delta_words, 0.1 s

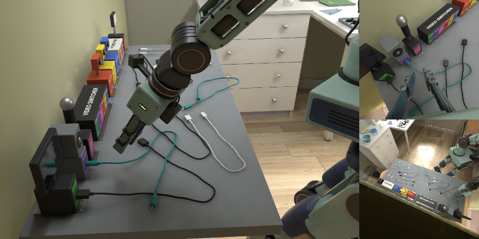R -125 419 614, -50 83 25, 47 1 88, 27. Base. Camera 1313, -1 51 86, 100 2 0

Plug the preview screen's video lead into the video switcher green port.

R right 14 down 3 away 31 tipaway 1 cw 10 open 3 B500500500
